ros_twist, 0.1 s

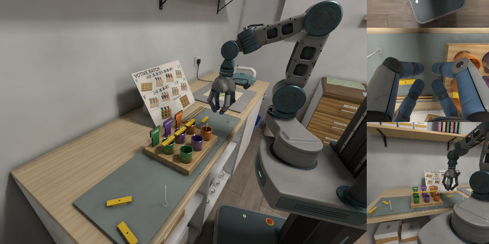R 343 -191 148, 1 3 -100, 90 43 3, 26, tips 0 -22 157, 22 0 157, 0 22 157, -22 0 157. Camera 357 580 520, 17 -84 -52, -97 -23 5

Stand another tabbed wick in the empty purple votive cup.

twist: {linear: {x: -0.092, y: -0.193, z: -0.014}, angular: {x: -0.07, y: 0.01, z: 0.01}}
gripper: {position: 0.026}
thumb: {thumb_x: 0.000, thumb_y: 0.000, thumb_z: 0.000}
index: {index_x: 0.000, index_y: 0.000, index_z: 0.000}
middle: {middle_x: 0.000, middle_y: 0.000, middle_z: 0.000}
ring: {ring_x: 0.000, ring_y: 0.000, ring_z: 0.000}
